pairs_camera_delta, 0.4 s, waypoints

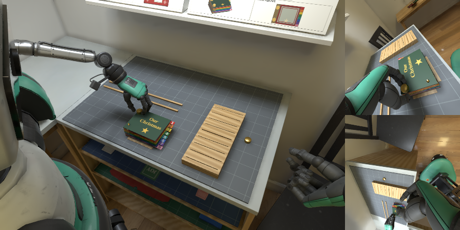R 262 93 492, -42 -53 74, 14 76 63, 6, tips 15 32 124, 15 63 126, 7 44 74, -10 40 66, -21 39 60. L -129 -20 870, 5 70 71, -96 -17 23, 27, tips 16 -26 125, 23 -67 125, 6 -68 125, -10 -40 65, -22 -40 58. Base. Camera 667, -6 -70 -71

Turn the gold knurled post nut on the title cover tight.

R: position x=+0 y=+0 z=+0 grip=+1 thumb thumb_x=+0 thumb_y=+0 thumb_z=+0 index index_x=+0 index_y=+0 index_z=+0 middle middle_x=+0 middle_y=+0 middle_z=+0 ring ring_x=+0 ring_y=+0 ring_z=+0 little little_x=+0 little_y=+0 little_z=+0 | L: position x=+0 y=+1 z=-1 rotation rx=-0.8 ry=-12.1 rz=-12.8 grip=+1 thumb thumb_x=+0 thumb_y=+0 thumb_z=+0 index index_x=+0 index_y=-2 index_z=+0 middle middle_x=+0 middle_y=+0 middle_z=+0 ring ring_x=+0 ring_y=+0 ring_z=+1 little little_x=+1 little_y=+1 little_z=+1 | base forward=+0 left=+0 turn_left=+0.0
